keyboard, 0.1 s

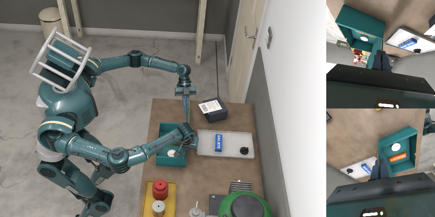R 118 1366 1036, 7 96 28, -97 0 26, 2. L 135 1396 1321, 7 71 -70, 99 0 10, 2. Base. Camera 1547, 1 73 69, 100 -1 0

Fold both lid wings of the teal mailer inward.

R> a2 w1 e4 L> a3 s2 q4
